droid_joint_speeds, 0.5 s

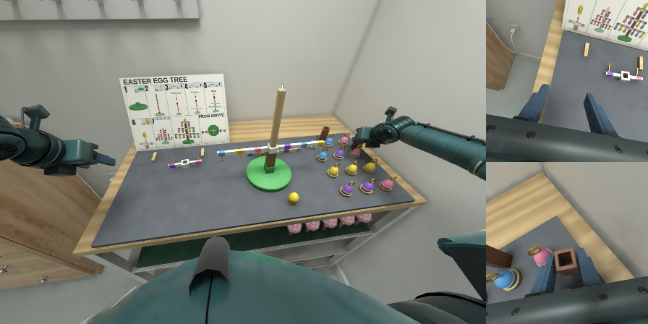R joints 67 70 -80 69 61 -36 36, 597 -590 923, 66 -26 -70, -37 -93 0, 32. L joints 99 79 -96 122 67 -66 48, 479 337 1029, 57 0 -82, 0 -100 0, 56. Torso joints 409. Base. Camera 110 -12 1340, 71 -10 -70, -14 -99 0

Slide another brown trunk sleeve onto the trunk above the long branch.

[0.05, 0.03, 0.03, 0.05, 0.02, -0.07, -0.03, 1.00, 0.00, 0.00, 0.00, 0.00, 0.00, 0.00, 0.00, 0.49, 0.000, 0.000, 0.000, 0.000]
